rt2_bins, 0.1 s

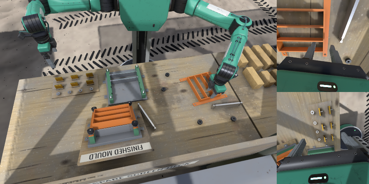R 538 -496 278, 0 0 -100, -98 -18 0, 110. L 641 401 84, -1 0 -100, 99 13 -1, 44. Base. Camera 1188 -58 953, -54 2 -84, 1 100 1

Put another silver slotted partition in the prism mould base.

0 128 128 128 128 128 128 0 133 146 128 128 128 128 152 128 128 128
